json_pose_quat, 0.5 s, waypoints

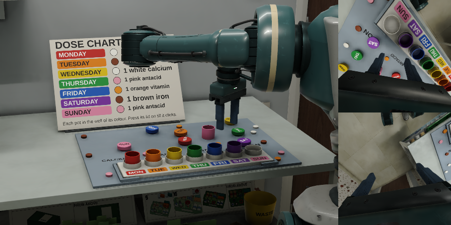R 396 -129 239, 0 0 -100, 0 100 0, 110. L 390 287 99, 1 -1 -100, -79 61 -1, 54. Base. Camera -1117 333 641, 94 7 -32, 8 -100 1
{"right": {"position": [0.396, -0.129, 0.239], "rotation": [0.000, 0.000, 1.000, 0.000], "gripper": 0.110}, "left": {"position": [0.390, 0.287, 0.099], "rotation": [0.003, -0.440, 0.898, -0.006], "gripper": 0.054}, "base": [0.000, 0.000, 0.000]}

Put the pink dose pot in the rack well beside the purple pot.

{"left": {"position": [0.492, 0.335, 0.070], "rotation": [0.004, -0.440, 0.898, -0.004]}}
